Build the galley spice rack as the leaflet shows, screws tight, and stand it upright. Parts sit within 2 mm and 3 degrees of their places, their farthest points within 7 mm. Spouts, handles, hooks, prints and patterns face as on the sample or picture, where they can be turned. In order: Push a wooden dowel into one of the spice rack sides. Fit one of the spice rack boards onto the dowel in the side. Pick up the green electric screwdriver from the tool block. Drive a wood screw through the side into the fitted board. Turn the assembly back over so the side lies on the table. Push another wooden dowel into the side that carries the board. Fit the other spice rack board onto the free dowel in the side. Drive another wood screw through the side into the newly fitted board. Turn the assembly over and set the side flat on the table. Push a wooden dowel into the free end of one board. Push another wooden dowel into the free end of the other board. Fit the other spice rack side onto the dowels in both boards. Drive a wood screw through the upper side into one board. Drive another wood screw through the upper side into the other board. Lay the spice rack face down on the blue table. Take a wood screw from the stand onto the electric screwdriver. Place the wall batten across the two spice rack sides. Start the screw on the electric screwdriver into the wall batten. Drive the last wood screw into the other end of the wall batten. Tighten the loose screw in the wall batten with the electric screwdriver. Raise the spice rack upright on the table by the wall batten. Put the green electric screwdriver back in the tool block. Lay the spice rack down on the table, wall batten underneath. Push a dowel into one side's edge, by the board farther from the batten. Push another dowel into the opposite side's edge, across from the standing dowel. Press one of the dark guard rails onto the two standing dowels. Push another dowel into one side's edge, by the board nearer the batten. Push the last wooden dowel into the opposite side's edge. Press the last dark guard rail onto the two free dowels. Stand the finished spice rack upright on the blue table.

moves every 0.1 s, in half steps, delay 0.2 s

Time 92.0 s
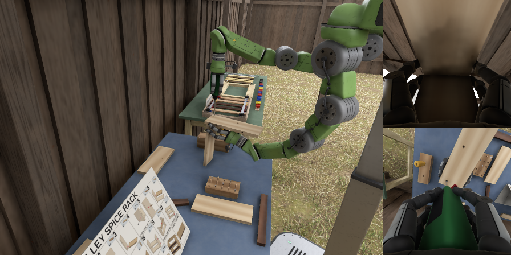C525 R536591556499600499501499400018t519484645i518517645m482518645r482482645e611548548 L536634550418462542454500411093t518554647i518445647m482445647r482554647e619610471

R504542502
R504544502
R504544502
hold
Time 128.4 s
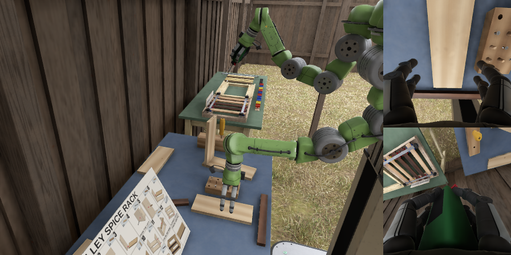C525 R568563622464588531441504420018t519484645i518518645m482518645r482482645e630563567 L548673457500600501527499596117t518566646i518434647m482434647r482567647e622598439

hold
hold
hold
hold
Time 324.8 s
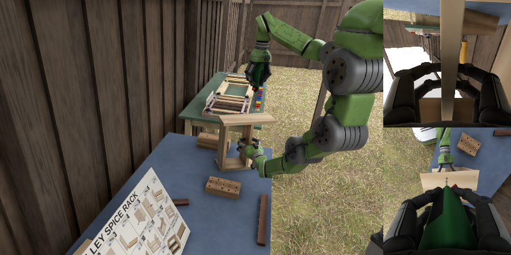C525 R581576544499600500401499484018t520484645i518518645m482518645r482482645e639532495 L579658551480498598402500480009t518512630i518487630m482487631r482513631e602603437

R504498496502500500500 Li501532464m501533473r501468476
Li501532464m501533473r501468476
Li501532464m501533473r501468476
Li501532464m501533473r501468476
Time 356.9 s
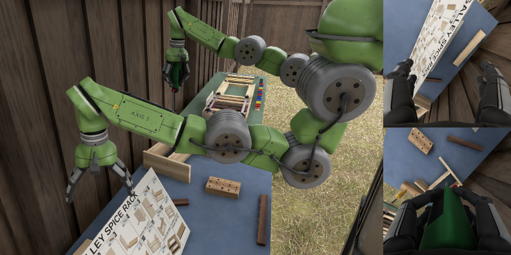C525 R489573521496600502409497459018t520484644i518518645m482518645r482482645e559532490 L450606383497600502403497474126t518574647i518426647m482426647r482574647e528560378

hold
hold
hold
hold
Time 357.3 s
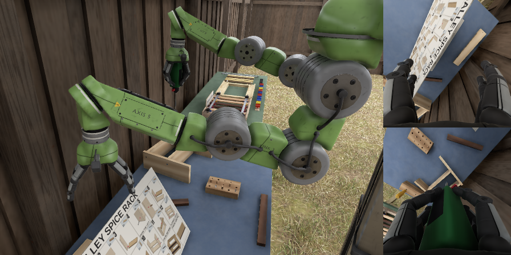C525 R489573522496600502409497459018t520484644i518518645m482518645r482482645e560532490 L450606384497600501403497474126t518574647i518426647m482426647r482574647e528560377

hold
R506514502502498500500
R508532493504496500500
R513554485504494500500
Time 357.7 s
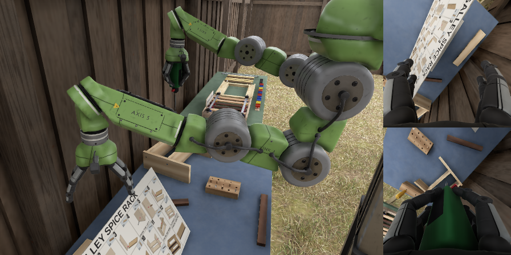C525 R489573521496600502409497459018t520484644i518518645m482518645r482482645e559532490 L450606383497600501403497474126t518574647i518426647m482426647r482574647e528560377

R519564483506494502500 L504498496
R530580476506494504500
R544590471504494504500
R558594465504494504500
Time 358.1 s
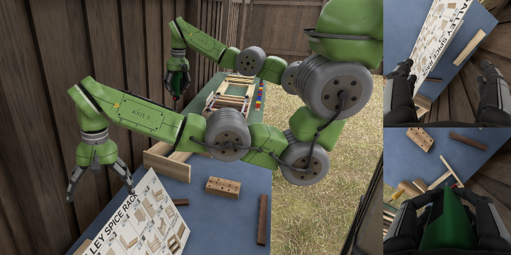C525 R490584520496600505410498456018t520484644i518518645m482518645r482482645e561543487 L450606383497600502403497474126t518574647i518426647m482426647r482574647e528560377

R567590461502496504500
R575586454500496504500
R578580450
R580576448
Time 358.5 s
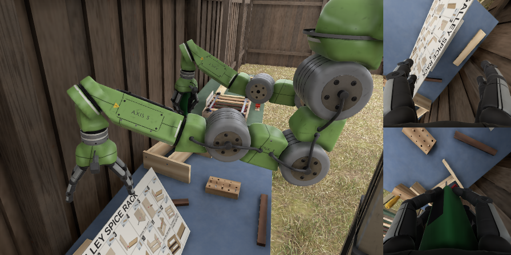C525 R500603513492599508412497452018t520484644i518518645m482518645r482482645e573567480 L450606383497600502403497474126t518574647i518426647m482426647r482574647e528560377

R582572448498500498500
R584568447496498496500
R582562450494498496500
R575554454494500494500
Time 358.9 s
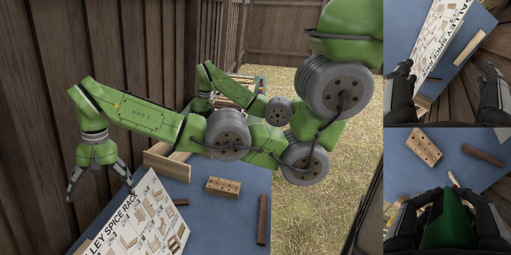C525 R517620502490599508413495451018t520484644i518518645m482518645r482482645e591585472 L450606383497600502403497474126t518574647i518426647m482426647r482574647e528560377

R565546461493500492500
R552542468493500492500
R540540475493500492500
R525536486496500494500
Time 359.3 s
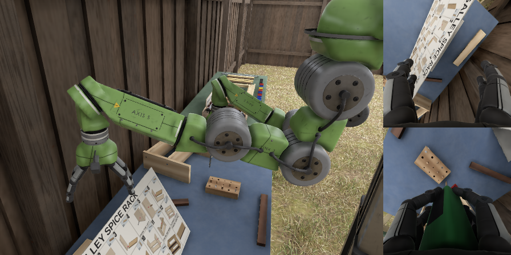C525 R532631492493600504413496450018t520484644i518518645m482518645r482482645e605594465 L450606383497600502403497474126t518574647i518426647m482426647r482574647e528560377

R510528495496500496500
R504516500
hold
hold
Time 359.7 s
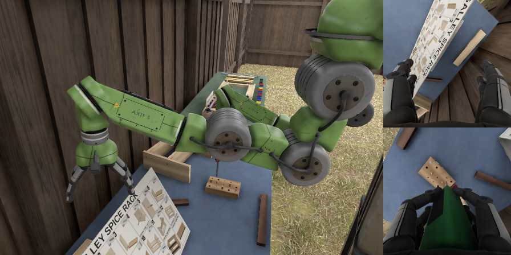C525 R537639489497600501413498450018t520484644i518518645m482518645r482482645e610597464 L450606383497600501403497474126t518574647i518426647m482426647r482574647e528560377

hold
hold
hold
R500498500
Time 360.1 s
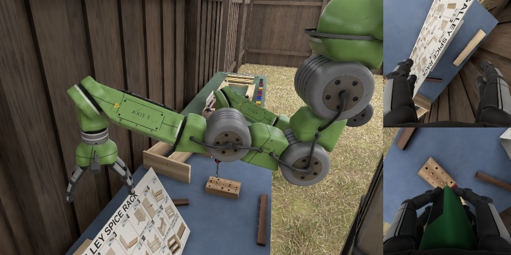C525 R537640489497600500413498451018t520484644i518518645m482518645r482482645e610597464 L450606383497600501403497474126t518574647i518426647m482426647r482574647e528560377

R500500500e498494500
Re498494500
hold
hold
hold
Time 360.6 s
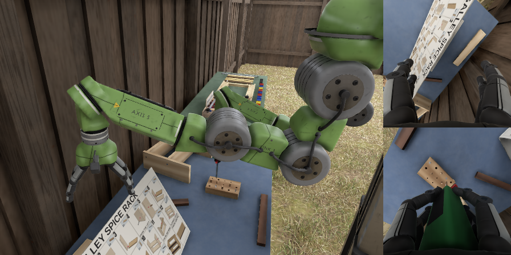C525 R537640489497600500413498451018t520484644i518518645m482518645r482482645e610597464 L450606383497600501403497474126t518574647i518426647m482426647r482574647e528560377

R504508500
R504520498502500502500
R504526498
R504524498
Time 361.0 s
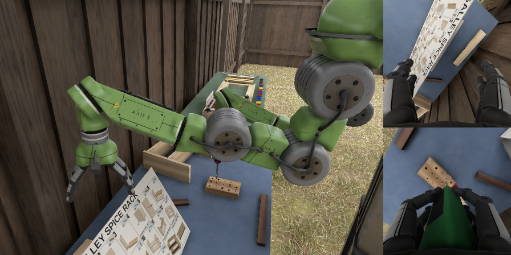C525 R537642488497600500413498451018t520484644i518518645m482518645r482482645e610597464 L450606383497600502403497474126t518574647i518426647m482426647r482574647e528560377

R504522498
R504522498
R502518500
R502514500
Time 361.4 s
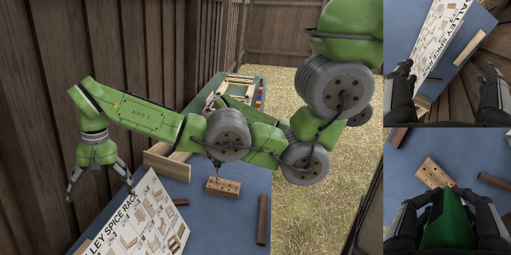C525 R537647488497600501413498451018t520484644i518518645m482518645r482482645e611600463 L450606383497600501403497474126t518574647i518426647m482426647r482574647e528560377

R504512500
R504510500
hold
R504510502
